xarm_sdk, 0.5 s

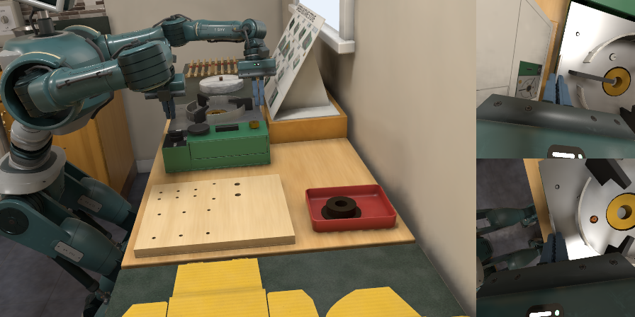R 318 -19 96, 2 33 -94, 100 -8 0, 3. L 581 5 94, -3 -34 -94, -100 7 0, 3. Base. Camera 407 -1280 506, 7 91 -41, 99 -11 -8
right.set_servo_cartesian([318.1, -18.9, 95.5, -179.8, -19.5, 85.5])
right.set_gripper_position(26)
left.set_servo_cartesian([580.6, 5.5, 94.3, 179.8, -19.8, -94.0])
left.set_gripper_position(26)
base.move(0.0, 0.0, 0.0)

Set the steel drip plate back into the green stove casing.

right.set_servo_cartesian([318.3, -18.3, 80.0, -179.8, -19.5, 85.2])
right.set_gripper_position(1)
left.set_servo_cartesian([579.3, 4.9, 80.3, 179.4, -19.9, -93.9])
left.set_gripper_position(0)
base.move(0.1, 0.0, 0.0)
